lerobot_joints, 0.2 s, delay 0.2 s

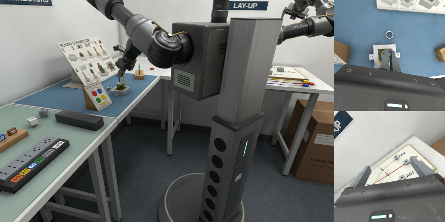R joints 76 141 -40 107 -71 -9 -40, 106 -814 1259, 45 -75 -47, -89 -35 -29, 110. L joints 121 16 -128 127 -71 -20 39, 533 222 958, 53 21 -82, 39 -92 1, 5. Torso joints 683. Base. Camera -505 700 1292, 70 -56 -45, -62 -79 1
{"right_j1.pos": 75.7, "right_j2.pos": 140.7, "right_j3.pos": -40.4, "right_j4.pos": 107.5, "right_j5.pos": -71.5, "right_j6.pos": -8.5, "right_j7.pos": -40.2, "right_grip.pos": 100, "left_j1.pos": 120.9, "left_j2.pos": 15.8, "left_j3.pos": -128.0, "left_j4.pos": 126.8, "left_j5.pos": -71.4, "left_j6.pos": -20.0, "left_j7.pos": 39.0, "left_grip.pos": 4, "t1.pos": 682.9, "forward.pos": 0.0, "left.pos": 0.0, "turn_left.pos": 0.0}

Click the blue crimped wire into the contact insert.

{"right_j1.pos": 75.5, "right_j2.pos": 140.7, "right_j3.pos": -40.3, "right_j4.pos": 107.6, "right_j5.pos": -71.5, "right_j6.pos": -8.6, "right_j7.pos": -40.0, "right_grip.pos": 100, "left_j1.pos": 119.9, "left_j2.pos": 15.8, "left_j3.pos": -128.3, "left_j4.pos": 126.7, "left_j5.pos": -71.2, "left_j6.pos": -20.8, "left_j7.pos": 38.9, "left_grip.pos": 0, "t1.pos": 682.6, "forward.pos": 0.0, "left.pos": 0.0, "turn_left.pos": 0.0}
